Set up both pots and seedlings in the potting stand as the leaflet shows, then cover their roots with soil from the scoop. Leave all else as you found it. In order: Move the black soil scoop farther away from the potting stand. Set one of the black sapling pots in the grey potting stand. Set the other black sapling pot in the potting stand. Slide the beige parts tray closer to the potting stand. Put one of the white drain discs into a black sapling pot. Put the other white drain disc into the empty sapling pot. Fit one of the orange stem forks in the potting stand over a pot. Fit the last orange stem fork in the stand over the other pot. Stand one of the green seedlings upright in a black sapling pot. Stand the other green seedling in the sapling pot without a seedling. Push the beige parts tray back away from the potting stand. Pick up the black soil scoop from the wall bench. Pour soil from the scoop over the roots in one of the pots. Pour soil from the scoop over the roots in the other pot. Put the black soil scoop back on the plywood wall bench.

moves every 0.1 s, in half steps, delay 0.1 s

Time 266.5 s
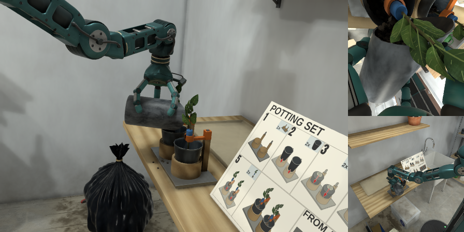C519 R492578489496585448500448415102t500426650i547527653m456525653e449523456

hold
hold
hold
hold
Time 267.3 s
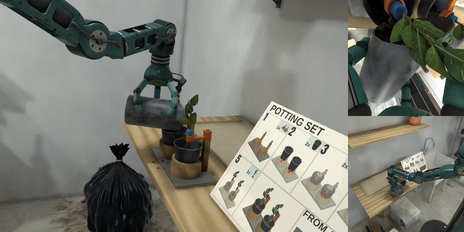C519 R492578489496585448500448415102t500426650i547527653m456525653e449523456

hold
hold
hold
hold
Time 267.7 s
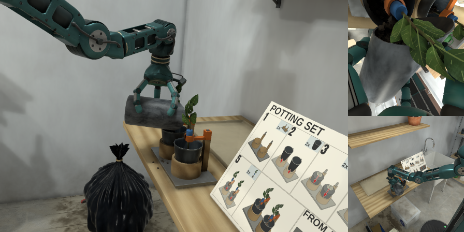C519 R492578489496585448500448415102t500426650i547527653m456525653e449523456

hold
hold
hold
hold
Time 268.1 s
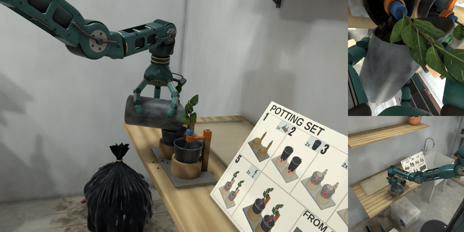C519 R492578489496585448500448415102t500426650i547527653m456525653e449523456

hold
hold
hold
hold
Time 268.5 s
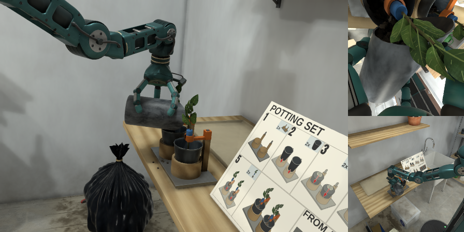C519 R492578489496585448500448415102t500426650i547527653m456525653e449523456

hold
hold
hold
hold
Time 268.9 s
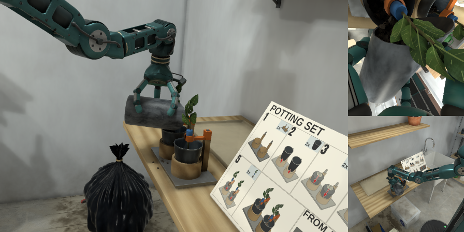C519 R492578489496585448500448415102t500426650i547527653m456525653e449523456

hold
hold
hold
hold
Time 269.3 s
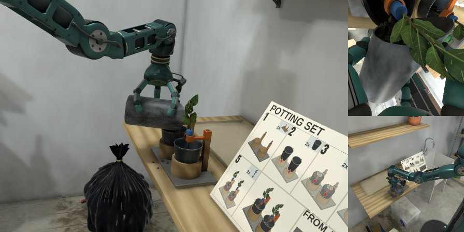C519 R492578489496585448500448415102t500426650i547527653m456525653e449523456

hold
hold
hold
hold
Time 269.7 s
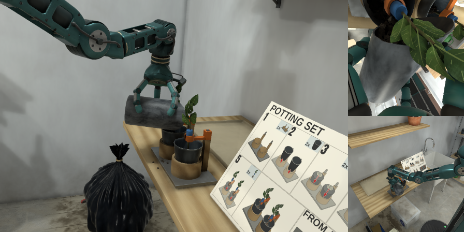C519 R492578489496585448500448415102t500426650i547527653m456525653e449523456

hold
hold
hold
hold
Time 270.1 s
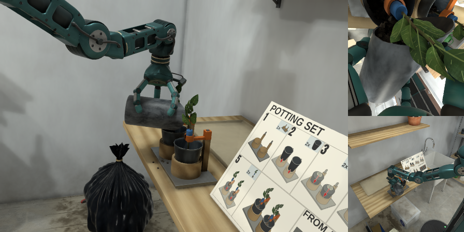C519 R492578489496585448500448415102t500426650i547527653m456525653e449523456

hold
hold
hold
hold
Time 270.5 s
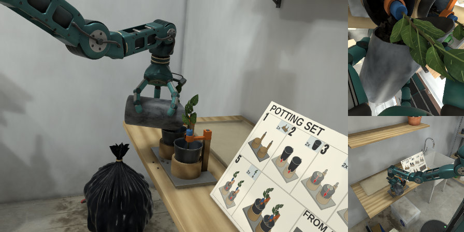C519 R492578489496585448500448415102t500426650i547527653m456525653e449523456

hold
hold
hold
hold
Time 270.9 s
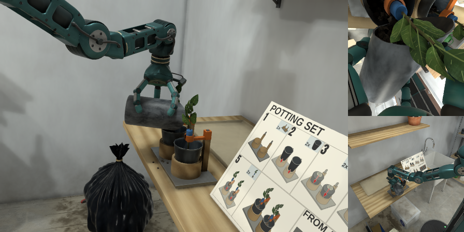C519 R492578489496585448500448415102t500426650i547527653m456525653e449523456

hold
hold
hold
hold
